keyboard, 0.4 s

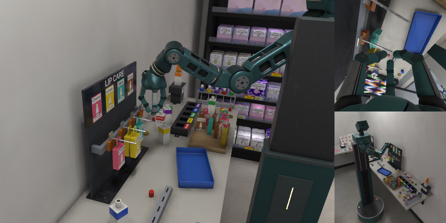R -35 431 968, -1 100 0, 93 1 -37, 17, tips 0 -17 152, 14 8 152, -15 8 152. Base. Camera 708, 2 41 91, 100 -5 0

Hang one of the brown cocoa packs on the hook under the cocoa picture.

> d68 r2 w47 e12 z6
